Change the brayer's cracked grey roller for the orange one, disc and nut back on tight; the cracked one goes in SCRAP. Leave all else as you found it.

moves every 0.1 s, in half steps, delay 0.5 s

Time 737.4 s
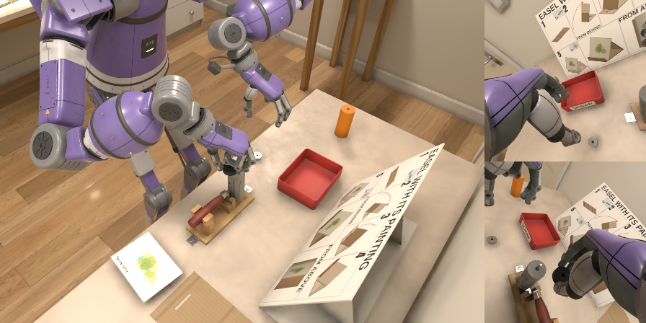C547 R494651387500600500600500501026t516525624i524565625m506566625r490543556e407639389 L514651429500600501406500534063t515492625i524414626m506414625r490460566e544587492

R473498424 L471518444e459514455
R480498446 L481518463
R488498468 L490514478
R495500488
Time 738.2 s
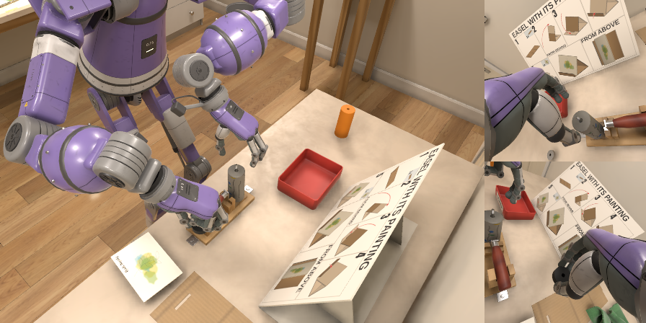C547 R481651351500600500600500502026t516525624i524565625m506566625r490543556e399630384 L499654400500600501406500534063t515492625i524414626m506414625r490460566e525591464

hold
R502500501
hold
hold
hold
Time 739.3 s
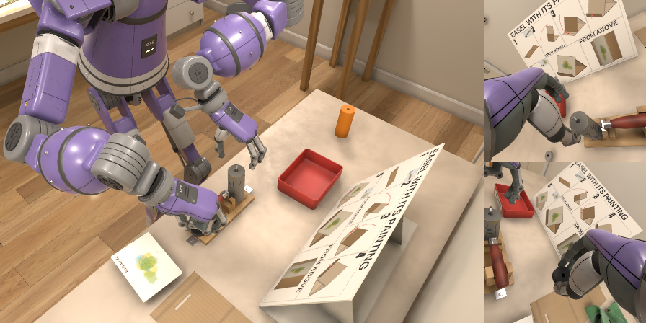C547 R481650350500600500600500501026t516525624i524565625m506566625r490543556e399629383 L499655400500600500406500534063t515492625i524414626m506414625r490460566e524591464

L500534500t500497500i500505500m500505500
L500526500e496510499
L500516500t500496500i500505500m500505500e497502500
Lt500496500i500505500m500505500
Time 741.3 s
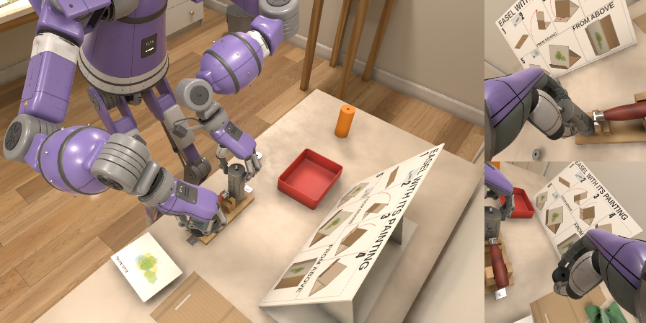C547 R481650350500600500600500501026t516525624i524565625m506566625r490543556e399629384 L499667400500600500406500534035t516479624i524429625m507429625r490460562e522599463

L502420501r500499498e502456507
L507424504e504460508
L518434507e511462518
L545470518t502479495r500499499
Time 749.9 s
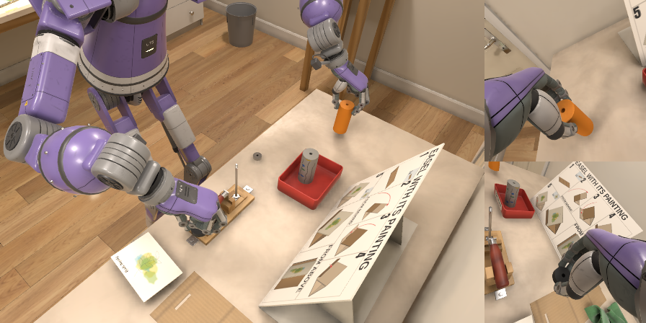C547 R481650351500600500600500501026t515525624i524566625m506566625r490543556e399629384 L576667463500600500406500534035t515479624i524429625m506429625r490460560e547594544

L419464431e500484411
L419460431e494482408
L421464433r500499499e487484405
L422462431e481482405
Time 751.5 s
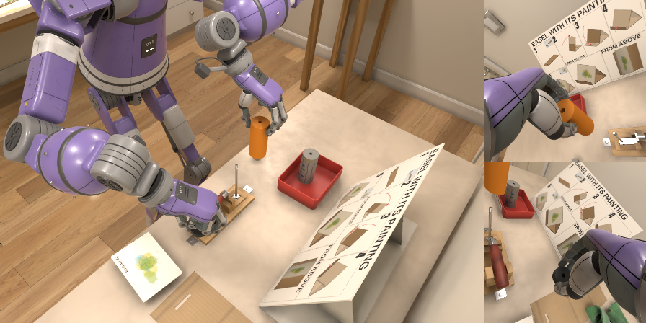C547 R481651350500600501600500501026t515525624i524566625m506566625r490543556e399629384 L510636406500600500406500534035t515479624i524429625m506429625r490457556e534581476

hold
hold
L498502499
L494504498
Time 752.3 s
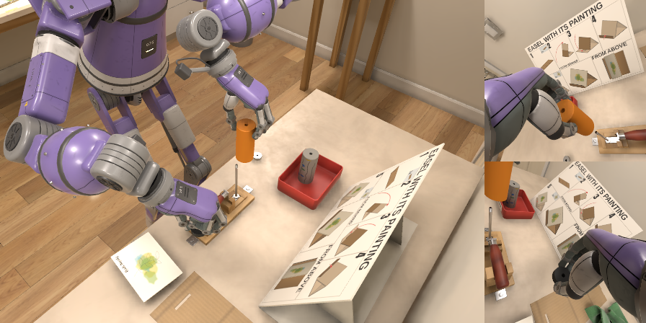C547 R481650351500600501600500501026t516525624i524566625m506566625r490543556e399629384 L503633401500600500406500534035t515479624i524429625m506429625r490457556e527579468

L490506497
L491506498
L493506499
L493506499
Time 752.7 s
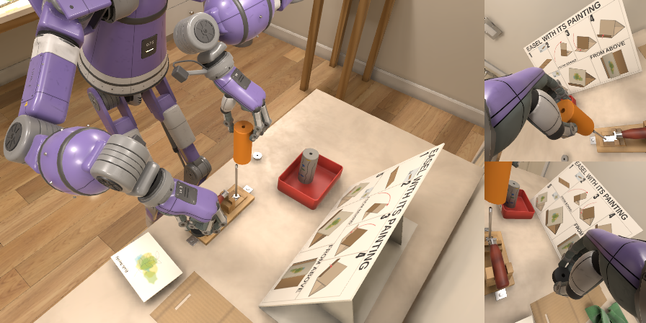C547 R481651351500600501600500501026t516525624i524566625m506566625r490543556e399629384 L502634400500600500406500534035t515479624i524429625m506429625r490457556e526580467

L494508498
L496508499
L497508500
L500510500
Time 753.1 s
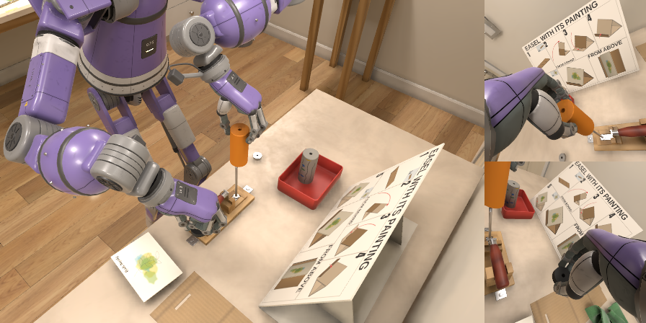C547 R481651351500600501600500501026t516525624i524566625m506566625r490543556e399629384 L500635400500600500406500534035t515479624i524429625m506429625r490457556e525580466

L500510500
L500510500
L500510500
L500508500
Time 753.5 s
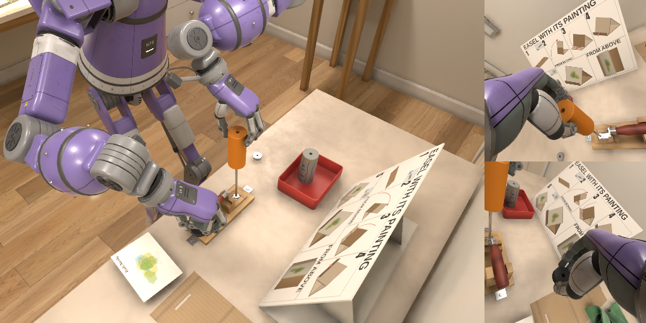C547 R481651351500600501600500501026t516525624i524566625m506566625r490543556e399629384 L499637400500600500406500534035t515479624i524429625m506429625r490457556e524582465

L500504500i498511497
hold
hold
hold
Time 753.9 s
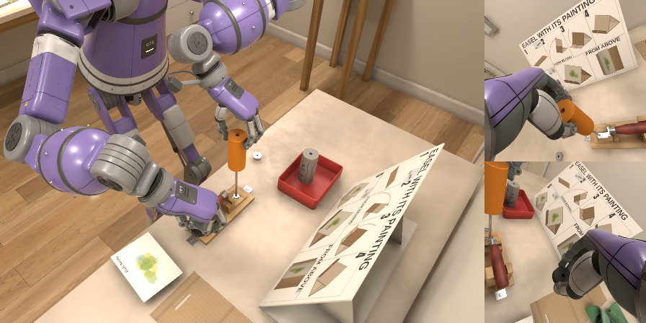C547 R481651351500600501600500501026t516525624i524566625m506566625r490543556e399629384 L499640400500600500406500534035t515479624i524429625m506429625r490457556e524583465

L500516500
L500534500
L499552502
L499560502e497528495
L499564502e495530496
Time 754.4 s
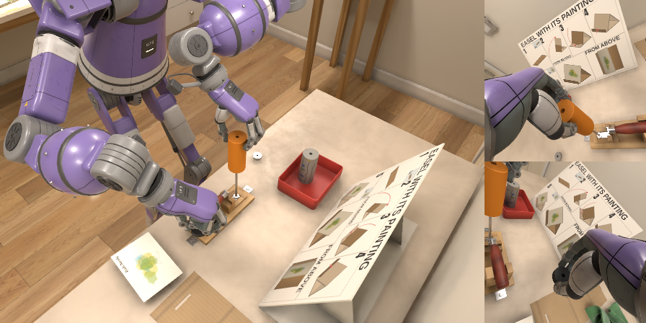C547 R481651351500600501600500501026t516525624i524566625m506566625r490543556e399629384 L499641400500600500406500534035t515479624i524429625m506429625r490457556e525584465

L500562500e494532495
L500562500e494534495
R500502500 L499562502e494536495
L499546502e496526499
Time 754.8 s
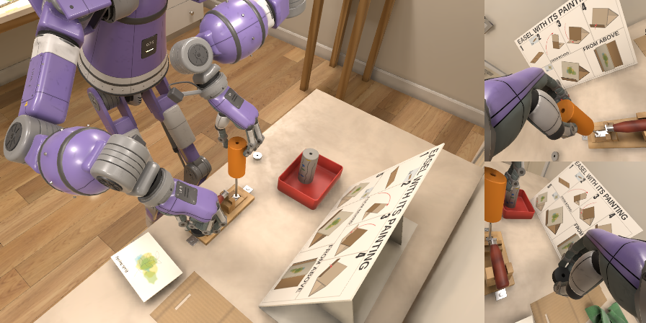C547 R481651351500600501600500501026t516525624i524566625m506566625r490543556e399629384 L499647400500600500406500534035t515479624i524429625m506429625r490457556e524587464

L499532502t500484496i499508498m500508497
L500518500t500495499i500503499m500503499
Lt500501500i500499500m500499500
Lt500501500
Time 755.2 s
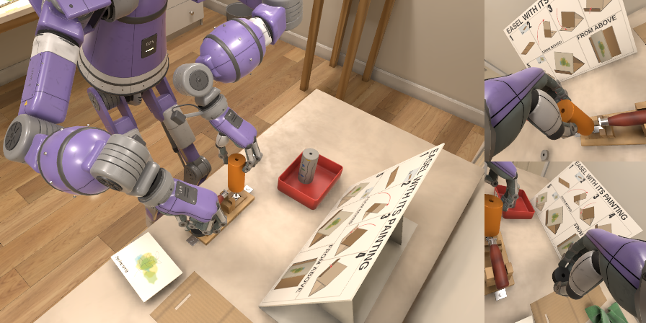C547 R481651351500600501600500501026t516525624i524566625m506566625r490543556e399629384 L499661400500600500406500534035t515479624i523429625m506429625r490457556e523594463

Lt500501500i500498500m500498500
Lt500502500i500498500m500498500
Lt500505500i500494500m500494500r500501502
Lt500510500i500490500m500489500r500501505
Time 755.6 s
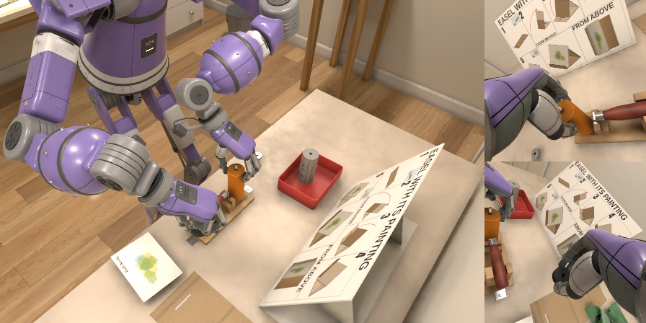C547 R481650350500600501600500501026t516525624i524566625m506566625r490543556e399629384 L498669400500600500406500534036t515479624i524429625m506429625r490457556e522599463

Lt500508500i500491500r500501505
Lr500501505
L500496500r500501505
L500482500r500501505
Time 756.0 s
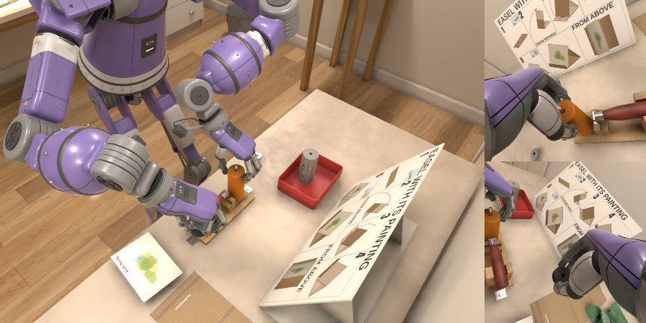C547 R481650350500600501600500501026t516525624i524566625m506566625r490543556e399629384 L499669400500600500406500534041t515482624i524426625m506426625r490457556e522599463

R502500507 L500462500r500501503
R507498522 L500442500
R515498541 L505438512
R524498568t500513497i500493498m499494497 L519442537e532460530
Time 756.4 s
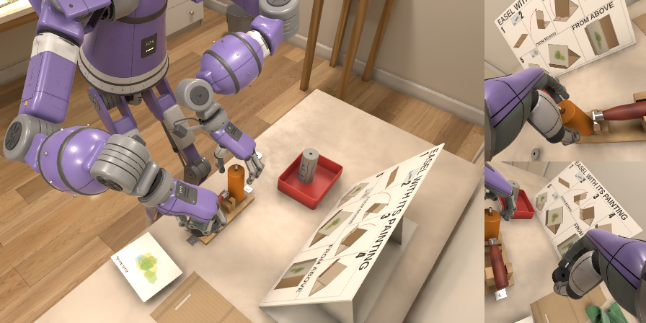C547 R481651350500600501600500501026t516525624i524566625m506566625r490543556e399629384 L499669400500600500406500534059t515490624i524416625m506416625r490459562e522599463

R531496587 L533460563e546464547
R536494599 L542478580e555476562
R537496605 L547490587e555488571
R540494607 L549494591e555490581
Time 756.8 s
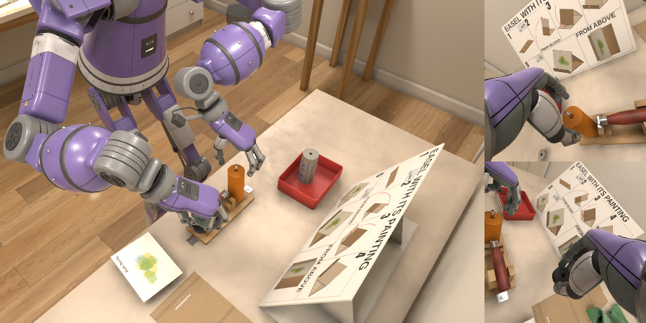C547 R483650355500600500600500501026t516525624i524566625m506566625r490543556e399630384 L499658401500600499406500534060t515491624i524416625m506416625r490460566e524593464

R537494602 L549496591e548490586
R535494598 L549494591
R528498584 L545494589
R522498561 L542496580
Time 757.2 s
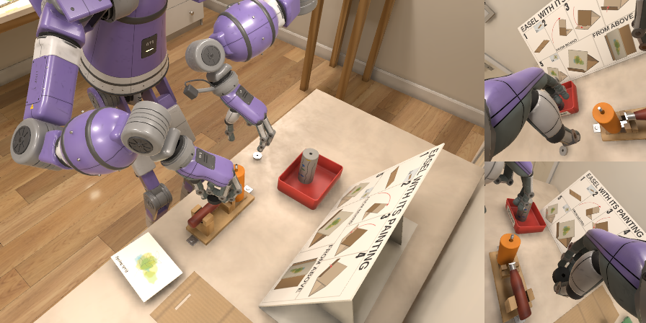C547 R489650372500600500600500501025t515525624i525565625m505566625r490543556e400633386 L506652414500600499406500534060t515491624i524416625m506416625r490460566e532588473

R514496536 L534496565e520492575
R505500515 L524498546
L515498529
L508500512
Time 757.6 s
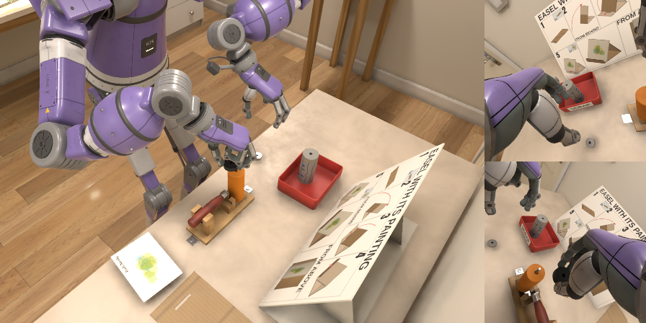C547 R497649393500600500600500501025t515525624i525565625m505566625r490543556e407637389 L516651433500600499406500534060t515491624i524416625m506416625r490460566e543586491

hold
hold
hold
R500502500
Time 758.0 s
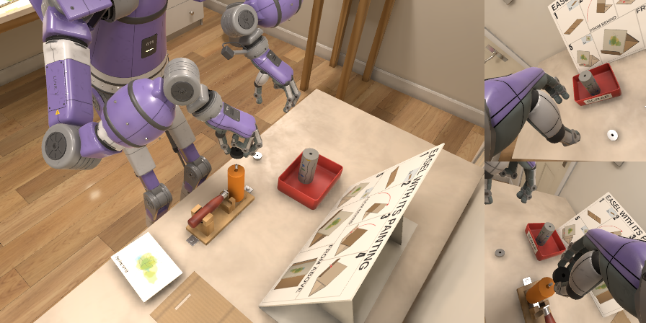C547 R499648400500600500600500501025t515525624i525565625m505566625r490543556e412639390 L523650446500600499406500534060t515491624i524416625m506416625r490460566e549585509

R500506500
R500510500
R500512500
R499510502t502513497i498493499
R499510502
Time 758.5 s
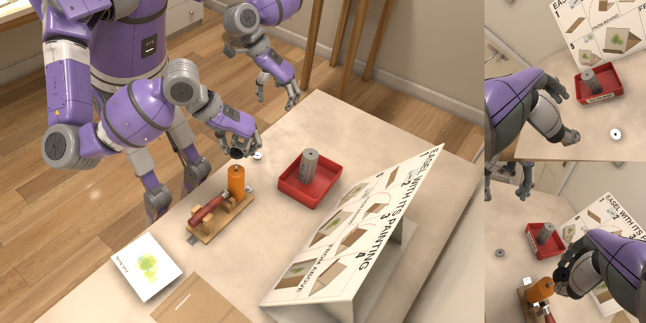C547 R499648400500600501600500501025t515525624i525565625m505566625r490543556e412639390 L523650446500600500406500534060t515491624i524416625m506416625r490460566e549585510

R500510500
R500512500
R500512500
R500512500
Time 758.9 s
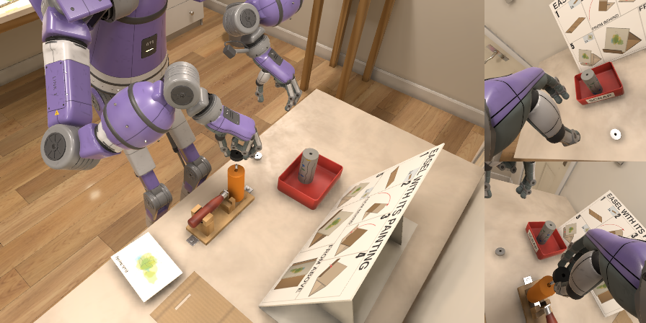C547 R499651400500600501600500501025t515525624i525565625m505566625r490543556e411640391 L523650446500600500406500534060t515491624i524416625m506416625r490460566e549585510

R500512500
R500512500
R500512500
R500512500
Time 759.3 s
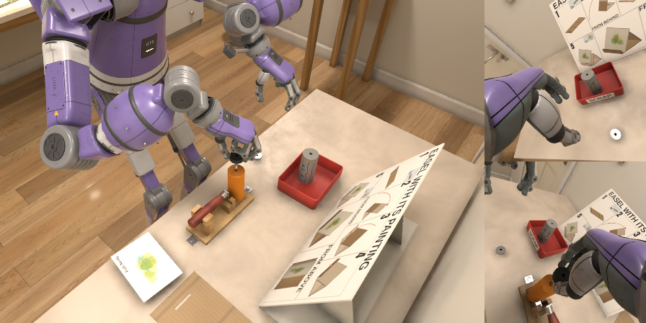C547 R499653400500600501600500501026t516525624i524565626m505566625r490543556e410641391 L523650446500600500406500534060t515491624i524416625m506416625r490460566e549585510

R500510500
R500510500
R500510500
R500512500
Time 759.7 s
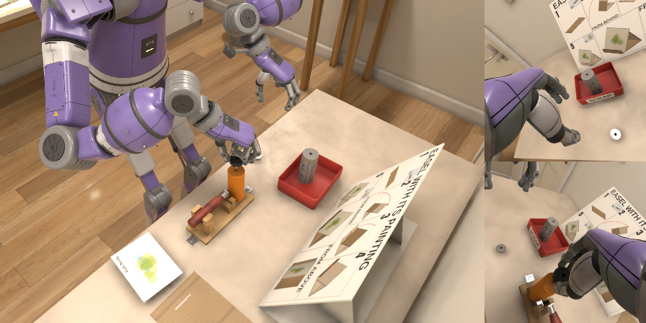C547 R499655400500600501600500501026t516525624i524565626m505566625r490543556e409642392 L523650446500600500406500534060t515491624i524416625m506416625r490460566e549585510

R500512500
R500512500
R500512500
R500512500t500513497i499492498m501495499
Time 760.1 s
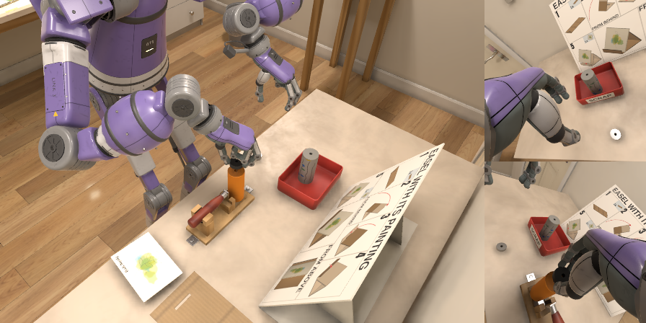C547 R499658400500600501600500501026t516525624i524565626m505566625r490543556e409643393 L523650446500600500406500534060t515491624i524416625m506416625r490460566e549585510

R500510500
R500510500
R500510500
hold
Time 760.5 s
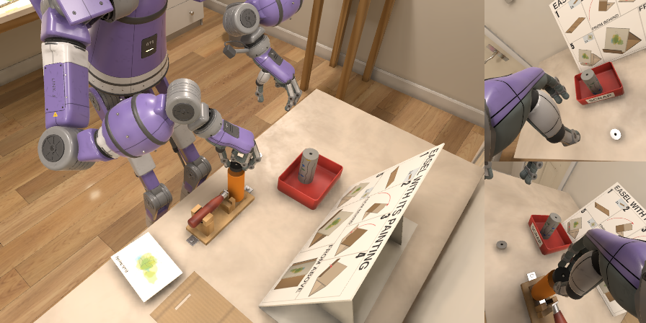C547 R499660400500600501600500501026t516525624i524565626m505566625r490543556e408644394 L523650446500600500406500534060t515491624i524416625m506416625r490460566e549585510

hold
R500500500t501511498i499494498
R500498500t500505499i499497499m500498499
Rt500499500i500501500m500501500
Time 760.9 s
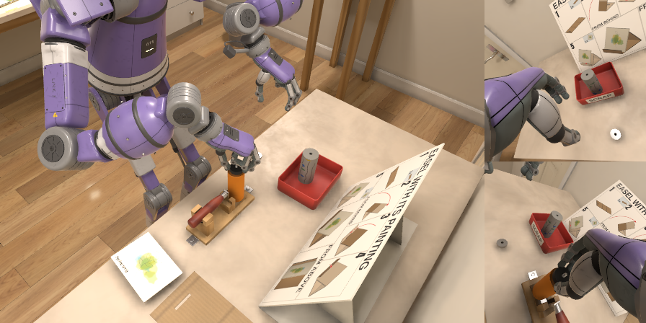C547 R499663400500600501600500501026t515525624i524565626m506566625r490543556e407644394 L523650446500600500406500534060t515491624i524416625m506416625r490460566e549585510

Rt500499500
Rt500499500i500502500m500502500
R500500500t500498500i500502500m500502500
Rt500496500i500505500m500505500
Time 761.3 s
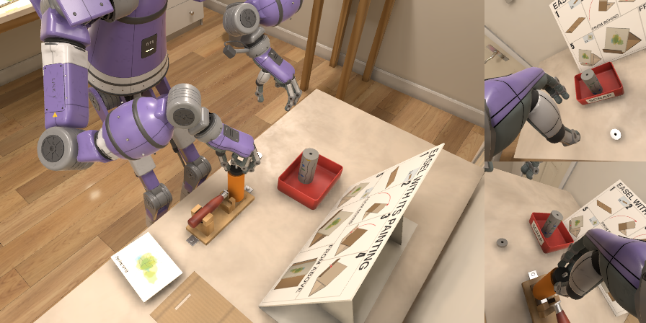C547 R499663400500600501600500501026t515525624i524565626m506566625r490543556e407645394 L523650446500600500406500534060t515491624i524416625m506416625r490460566e549585510

Rt500491500i500512500m500510500r500498505
Ri499512500m500510500r500499505
Ri499508500r500499505
Rr500499506
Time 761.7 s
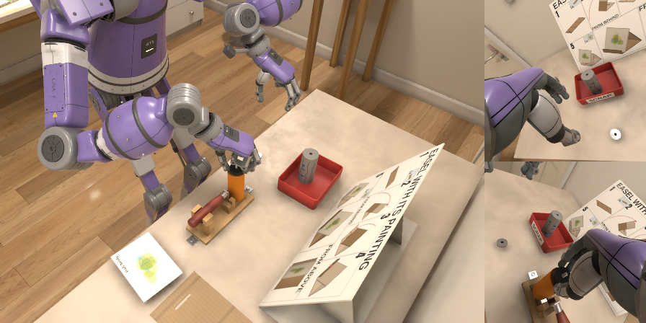C547 R499662400500600501600500501030t515523624i524567626m506568625r490543556e407644394 L523650446500600500406500534060t515491624i524416625m506416625r490460566e549585510

Lt500502501i499497501m500504499
Ri500500499 Lt500508501i497490501m499521490
Lt500515500i494483500m499535473
Rr500500501 Lt500518498i493483498m500534459
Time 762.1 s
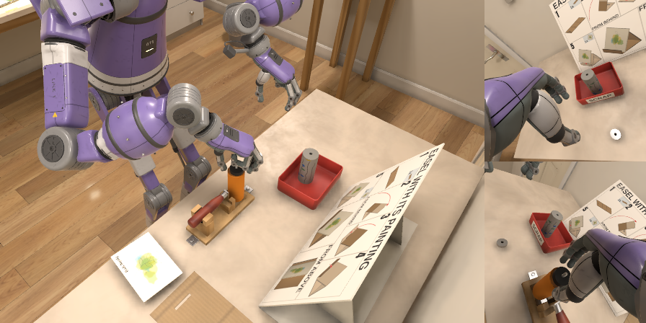C547 R499662400500600501600500501048t515515624i524578626m507578625r490541560e407644394 L523650446500600500406500534060t515491624i524416625m506416625r490460566e549585510

Lt500514498i494489497m501519464
Lm501507479
hold
Li500497499m500501494
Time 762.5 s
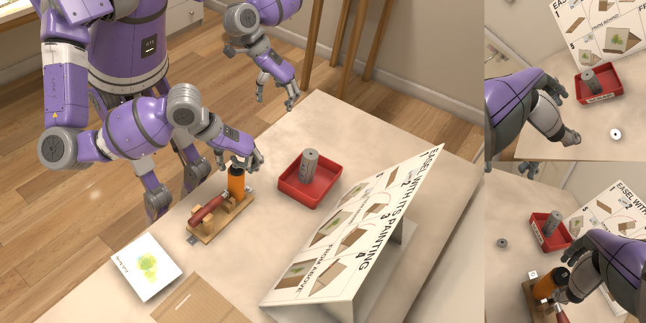C547 R499662400500600501600500501051t515514624i524579625m507580625r490540565e407644394 L523650446500600500406500534062t515496625i522409626m505429620r490460566e549585510

R500498500 Lt500498501i500502501
R500486500 L497512497t500493501i500507500
R498470499 L492528494t500487501i500512500
R486456488 L485550487t500487501i500511500
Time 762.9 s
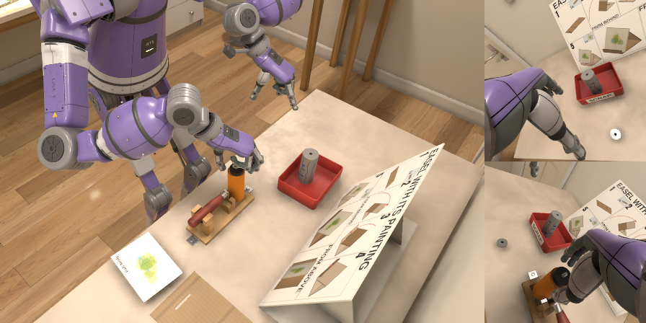C547 R499662400500600501600500501051t515514624i524579625m507580625r490540566e407644394 L523650446500600500406500534070t515512623i515398625m506457579r490460566e549585510

R470448474 L480568483t500490501i500511500e492538459
R448458456 L476582479i500513500e487546450
R431470442 L475590476t500497498i500511500e483556449
R421482435 L475586476500498500500t500493499i500504500e482560456
